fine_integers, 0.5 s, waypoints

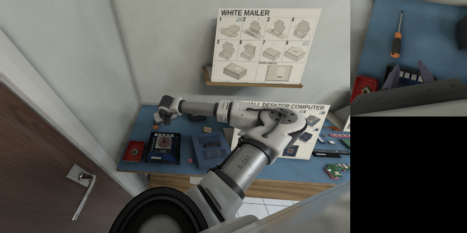R 718 -94 102, 41 3 -91, 9 -100 1, 47. Base. Head -16 45. Camera 248 -24 620, 68 -20 -71, -28 -96 0
71765,-9406,10156,-30618,-1412,-6522,4688,0,0,0,-2868,7849

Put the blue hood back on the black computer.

62790,-18473,13137,-28827,-10015,-3329,4388,-2,2,1,-2855,7848
